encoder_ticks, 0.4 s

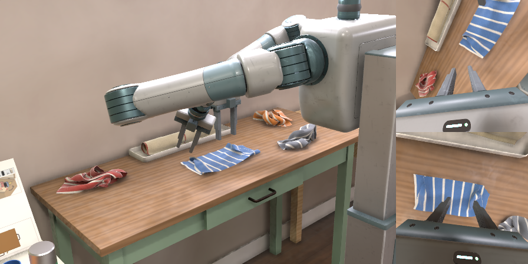R joints 91 15 -113 91 90 -67 76, 605 -25 953, 0 0 -100, -1 -100 0, 71. L joints 73 57 -96 138 38 -77 33, 528 241 999, 51 -6 -86, -71 -59 -38, 37. Torso joints 839. Base. Camera -718 1181 1622, 73 -59 -34, -64 -77 -4
3079,2213,759,3079,3073,1286,2918,71,2876,2696,957,3615,2476,1167,2425,37,839,0,0,2048

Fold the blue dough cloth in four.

3072,2178,748,3069,3072,1299,2945,71,2845,2768,913,3690,2320,1223,2354,33,838,0,0,2048
